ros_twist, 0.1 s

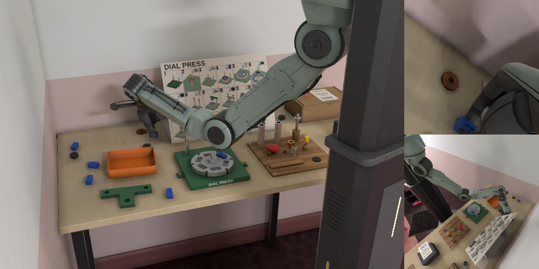R 742 165 820, -10 -17 -98, 85 -52 0, 3, tips 19 40 148, 22 71 150, 8 53 83, -13 48 74. Base. Camera -612 769 1588, 76 -46 -47, -52 -85 -1

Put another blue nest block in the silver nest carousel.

twist: {linear: {x: -0.097, y: 0.017, z: 0.101}, angular: {x: 0.01, y: 0.00, z: 0.07}}
gripper: {position: 0.000}
thumb: {thumb_x: 0.000, thumb_y: 0.000, thumb_z: 0.000}
index: {index_x: 0.000, index_y: 0.000, index_z: 0.000}
middle: {middle_x: 0.000, middle_y: 0.000, middle_z: -0.013}
ring: {ring_x: 0.000, ring_y: 0.005, ring_z: -0.011}
cmd_vel: {linear: {x: 0.000, y: 0.000}, angular: {z: 0.00}}
